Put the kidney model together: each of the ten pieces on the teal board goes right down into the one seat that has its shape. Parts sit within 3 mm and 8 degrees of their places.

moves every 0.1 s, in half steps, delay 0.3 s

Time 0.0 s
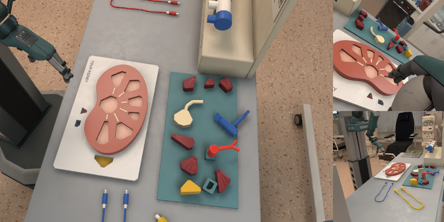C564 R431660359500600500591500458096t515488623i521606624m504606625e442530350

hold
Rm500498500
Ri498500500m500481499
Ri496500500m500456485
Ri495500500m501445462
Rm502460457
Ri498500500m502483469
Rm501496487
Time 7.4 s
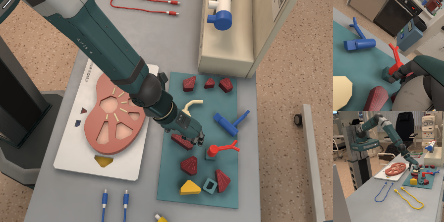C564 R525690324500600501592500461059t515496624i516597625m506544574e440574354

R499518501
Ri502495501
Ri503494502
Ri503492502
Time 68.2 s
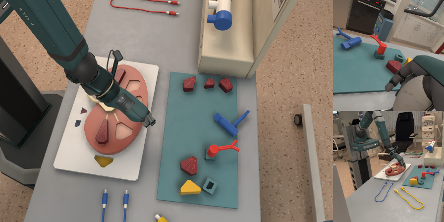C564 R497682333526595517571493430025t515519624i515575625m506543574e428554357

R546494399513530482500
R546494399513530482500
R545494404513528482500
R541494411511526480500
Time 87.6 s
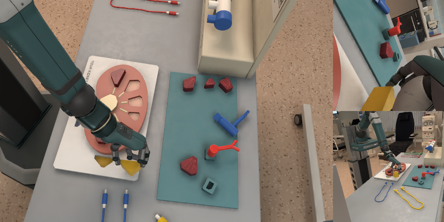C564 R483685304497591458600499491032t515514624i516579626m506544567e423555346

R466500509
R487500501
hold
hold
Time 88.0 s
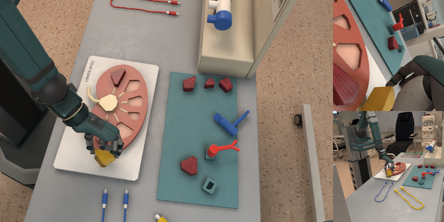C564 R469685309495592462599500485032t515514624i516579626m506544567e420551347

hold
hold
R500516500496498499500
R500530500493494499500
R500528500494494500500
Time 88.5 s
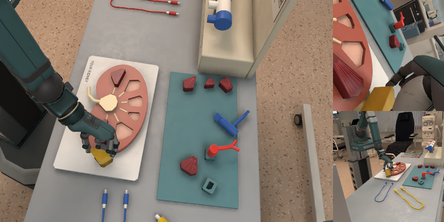C564 R467685309494592462599500484032t515514624i516579626m506544567e419551347

R500518500
R499512501
R499512501
R500510500
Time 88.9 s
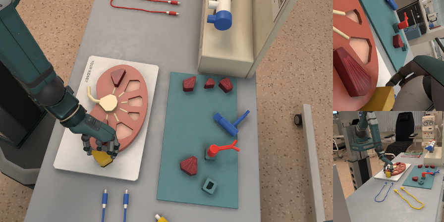C564 R468689309495591459599499487032t515514624i516579626m506544567e422555345

R500508500
R500508500
R500508500
hold
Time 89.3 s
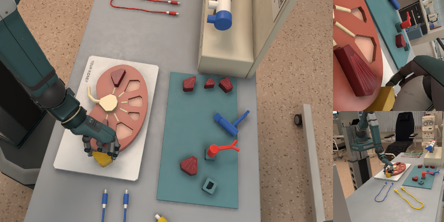C564 R467692309495591459599499487032t515514624i516579626m506544567e423557344

hold
hold
R500500500t500503500i500497500m500500499
R500502500t500499500i500499500m500500501
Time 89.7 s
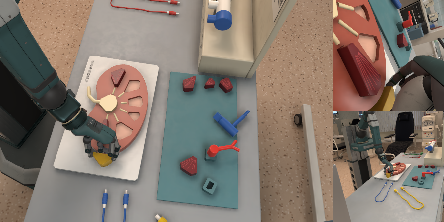C564 R467693309495591459599499487032t515514624i516579626m506544567e424558343

R500500500t500498500i500502500m500500501
R500494500t500496500i500504500m500500501
R500484500t500493500i500508500m500500501
R500474500t500494500m500500503
R500468500t500497500m500500505
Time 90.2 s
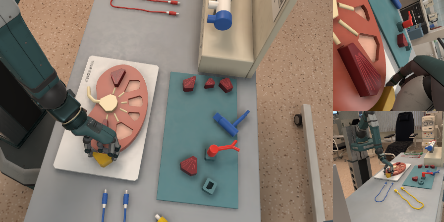C564 R468693309495591459599499487034t515512624i516580626m506544568e424558343

R500470500
R500482500m500500503
R500492500
hold
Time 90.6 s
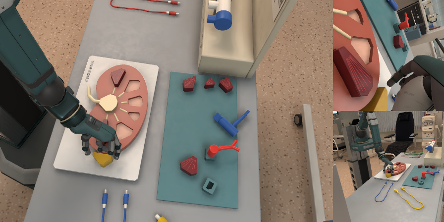C564 R468688309495591459599499487044t515506625i515587626m506544571e422554345

hold
R527498496511514489500t500504500i499496500
R557494491524528479500
R581494490535542470500t500504500i500496500
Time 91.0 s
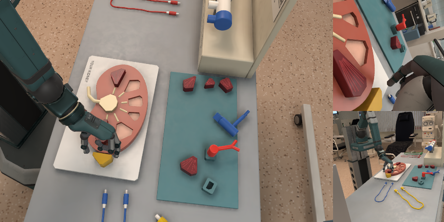C564 R468686309495591459599499488044t515506625i515587626m506544574e420552346

R593492488541548465500t500501500i500499500
R600492490544550462500t501504500i501496500m500500498
R602492491545550463500t500501500i500499500m500500501
R600494490547550462500t500504500i500495500m500500498
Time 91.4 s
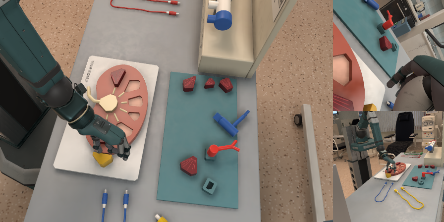C564 R480685308503597477593489465038t515510625i515583626m506544574e424556346

R600492490547550462500t500499500i500501500m500500501
R596494491548548463500t500499500
R590496491547546465500
R575498493538538470500
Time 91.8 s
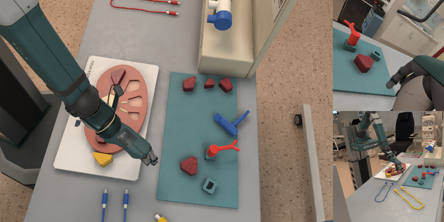C564 R499684307522598501573484434035t515512625i515581626m506544573e428561346

R558498496530528476500
R531498497517516486500
hold
hold
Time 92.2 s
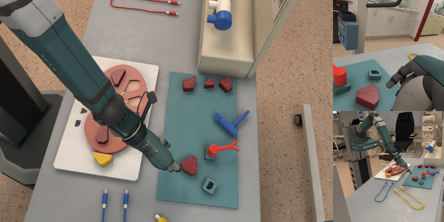C564 R520683307549584521543497410036t515511625i515582626m506544574e434570346

R499500499
R503504497
R516520493
R527536487501500499500
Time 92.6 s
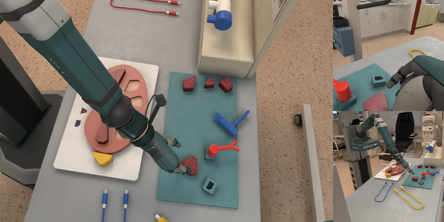C564 R523682306554581523539500408036t515511625i515582626m506544574e435571346

R528546486
R524546487500500497500
R514540491
R504532496
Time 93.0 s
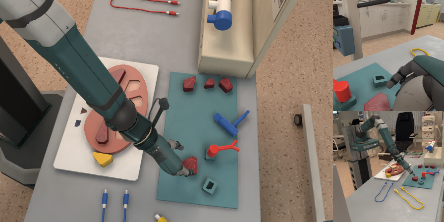C564 R526686305554581523539500408036t515511625i515582626m506544574e437576345

R499518499
hold
R500500500
hold
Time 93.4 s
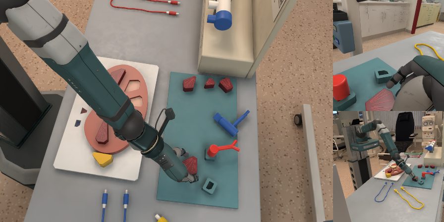C564 R529694303555581523538500408036t515511625i515582626m506544574e439585344

Rt500505500i500496500
hold
Rt500505500i500495500
Rt500504500i500495500
Rt500504500i500494500
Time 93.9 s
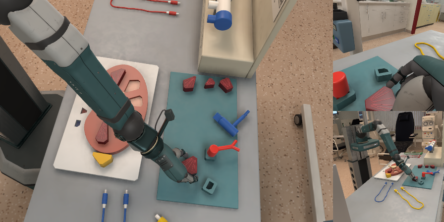C564 R529695303555581522538500408033t515513625i515580626m506544574e439586344

Rt500500499i500498500
Rt500504499i500495499m500500499
Rt501508499i501492499m500500497
R500500500500500503500
R501498499496492510500t501509499i501492499m500500497
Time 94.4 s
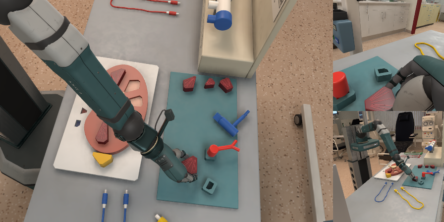C564 R529695303555581522538500408029t515516624i515576626m506544574e439586344

R504496499490482521500m500500497
R506496500486474528500t500509499m500500497
R507498501483470528500m500500497
R507498501482468527500
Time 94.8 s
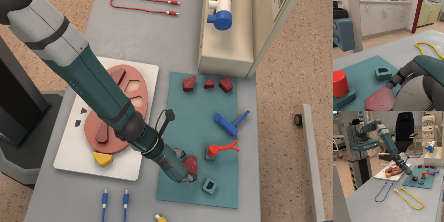C564 R529695303550584523542500409027t515517624i516575626m506544570e439585344

R506498503482466527500m500500497
R504500501480464526500
R504500501479462524500m500500497
R504500504477462520500
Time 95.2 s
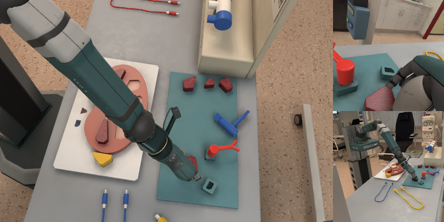C564 R530695303528594520560499420027t515517624i515575626m506544567e440586345

R504500504477462517500
R504500504477462517500m500501499
R504502504476462516500
R503502506476462513500
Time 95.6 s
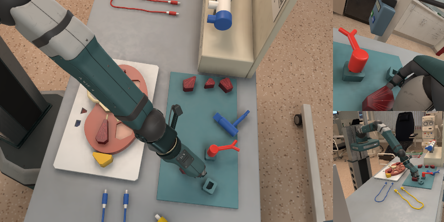C564 R530695304510599511577499437027t515517624i515575626m506544564e441587345

R500502506475462511500
R500502506473462510500
R500502506473462507500
R500502506472464506500
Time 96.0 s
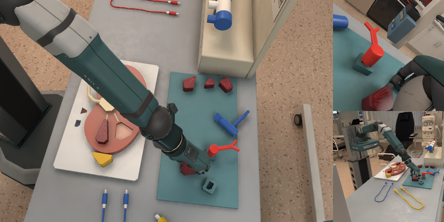C564 R530695304498600495592500460027t515517624i515575626m506545563e441588346

R500502506470464504500
R499502504473470501500
R499502504479476501500
R499502501
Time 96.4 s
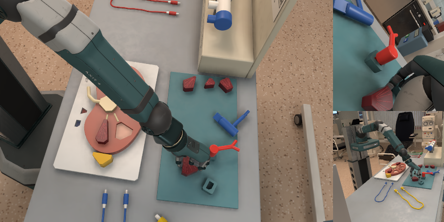C564 R530695304497597475599500487027t515517624i515575626m506545563e442587348

R499498501496496501500
R496474501
R487450507
R463440517503504500500
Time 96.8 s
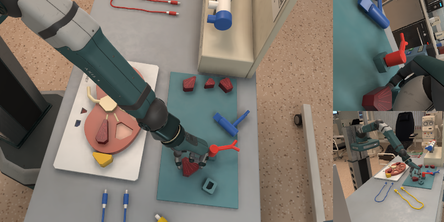C564 R530695304501592460600500504027t515517624i515575626m506545563e442586349

R438450528506506500500
R421470537508508500500
R414488541508510500500
R410498543508510500500
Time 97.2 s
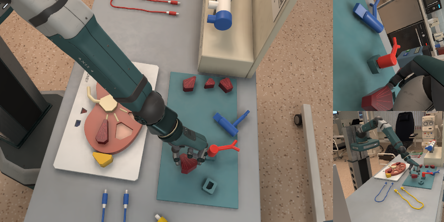C564 R525686307501592461600500503027t515517624i515575626m506545563e438573351

R408500541508510500500
R408500541510510501500
R411500541508508503500
R415500540507508501500
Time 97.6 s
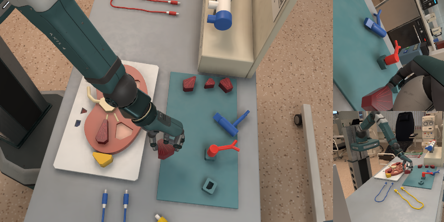C564 R510684315500594465600499498027t515517624i515575626m506545563e433563353

R421500537507508501500
R435500528507508501500
R452500520506506500500
R473502510
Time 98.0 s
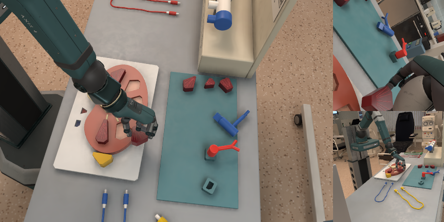C564 R491683323498596471600499491027t515517624i515575626m506545563e427554355

R490502504
hold
hold
R500512503497498500500
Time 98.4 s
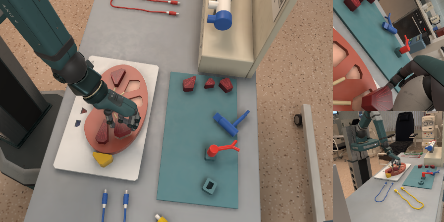C564 R481684328497597474599499487027t515517624i515575626m506545563e424550356

R501524504496494499500
R501524504
R501516501
R499512501
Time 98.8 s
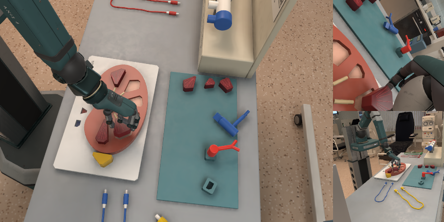C564 R481685329498596473599499488027t515517624i515575626m506545563e425551356

R499510501
R500508500
R500508497t501508499
hold
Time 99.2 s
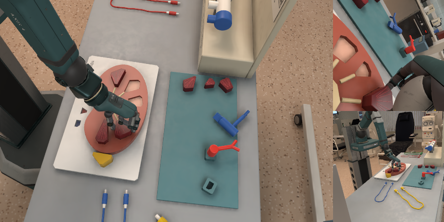C564 R481689329498596472599499490027t515517624i515575626m506545563e427554355

hold
hold
R500500500t501504500i500496500
R500502500t499500500i500499500
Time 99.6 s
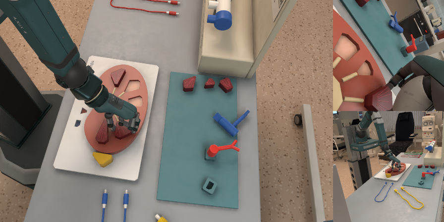C564 R481690329498596472599499490027t515517624i515575626m506545563e428555355

R500500500t500498500i500502500
R500494500t500496500i500504500
R499478499t500496500i500504500
R499466499i500504500m500500501
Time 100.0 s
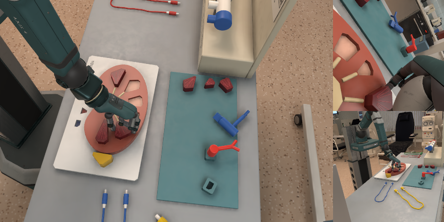C564 R481690329498596472599499490029t515516624i515576626m506545563e428555355

R500474500t500499500i500502500m500499505
R500490500m500500506
Rm500500506
Rm500500506
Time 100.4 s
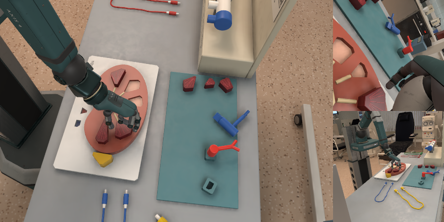C564 R481686329498596472599499490035t515512624i515581626m506545564e426552356

R500498503501502499500t500501500m500499505
R513490516508510491500t500505500i500496500m500499503
R528482531517518483500t500503500i500497500
R545484551528528472500t500504500i500496499
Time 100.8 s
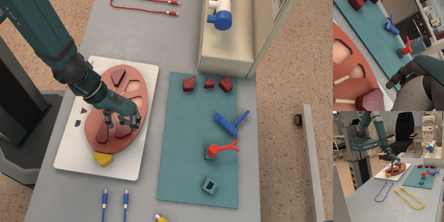C564 R481685329498596472599499490035t515512624i515581626m506544572e425551356

R558494563538536465500t500501500i500500499
R565500571545538460500t500499500
R564502572548536460500t500499500i500501500
R562502573551534460500
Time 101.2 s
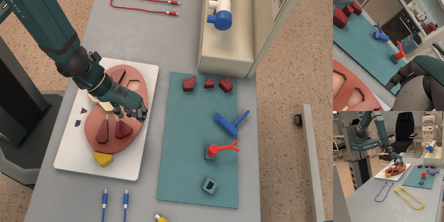C564 R488682337509599486596487473028t515516624i515577625m506543574e426551359

R561502572554532460500
R562504571556530463500
R561506569558528464500
R560506568558524467500
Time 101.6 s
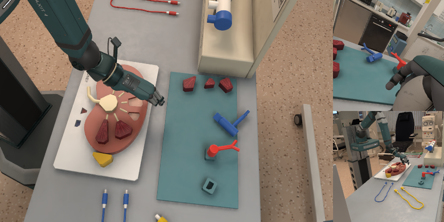C564 R502682352536592514580478444030t515516624i515578625m506543574e433556364

R555506563555520470500
R547506555547516476500
R535504541538512482500
R520502523523506489500
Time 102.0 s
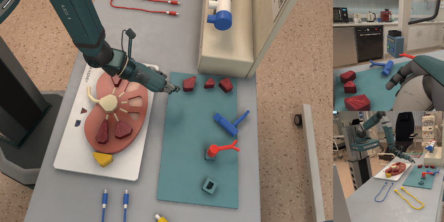C564 R515683367560569539563489423030t515516624i515578625m506543574e440565370

R506500508
hold
hold
R514520491
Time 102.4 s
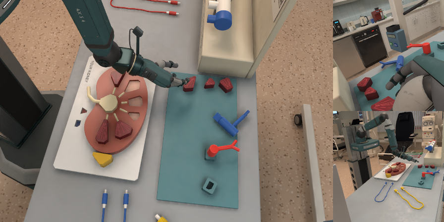C564 R522683375570552548557500418030t515516624i515578625m506543574e445573375

R528538486500502500500
R530548484
R524546487
R514540491499500501500
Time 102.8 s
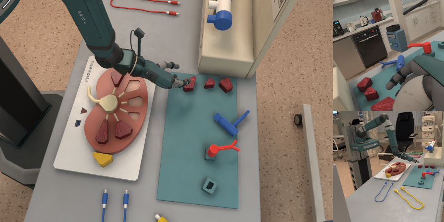C564 R524685374570552548556500417030t515516624i515578625m506543574e445574375

R506532494
R500518497
hold
hold
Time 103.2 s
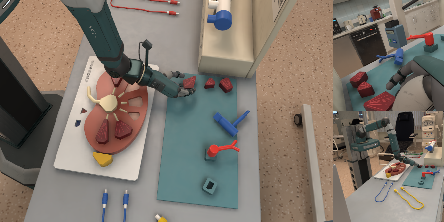C564 R528694372570553547556500417030t515516624i515578625m506543574e449584373

Rt500505500i500495500
hold
Rt500505500
Rt500504500i500496500
Rt500504500i500496500
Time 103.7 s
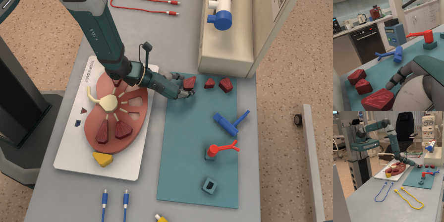C564 R528696372570553547556500417028t515517624i515577625m506543574e449586373

Rt500499500i500501500
Rt500503499i500497499
Rt501508499i501493499m500500497
R500500500499500501500t501508499
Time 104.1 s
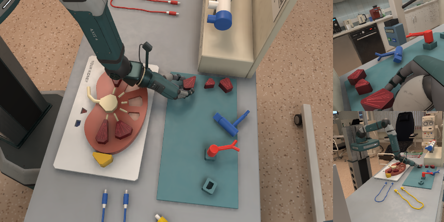C564 R528696372570553547556500417021t515521625i515572625m506543574e449586373

R501498499492496511500i501493499m500500497
R503496500485490521500t500507499i500492499m500500497
R504494501476484530500m500500497
R507494501475480534500m500500497
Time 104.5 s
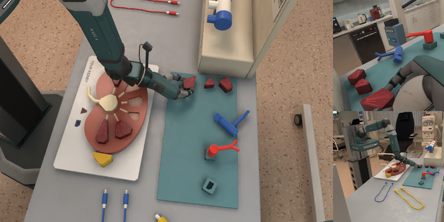C564 R528696372570553547556500417019t515523624i516572625m506543571e449586373

R507494501472476534500
R507496501472474531500m500500497
R506496503472472528500
R506496503472470526500
